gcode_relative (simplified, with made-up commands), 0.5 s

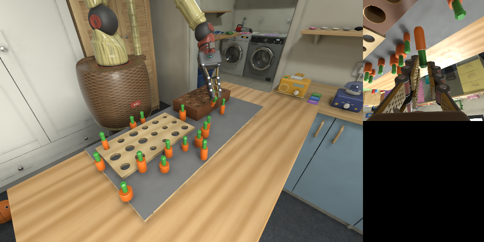R 583 167 144, 57 -36 -74, 60 79 7, 14. Camera 933 -354 419, -61 57 -55, 69 72 -2

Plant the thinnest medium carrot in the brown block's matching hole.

G91 G1 X-70.5 Y18.7 Z25.3 A-9.0 B-14.1 C-8.8 S0.1
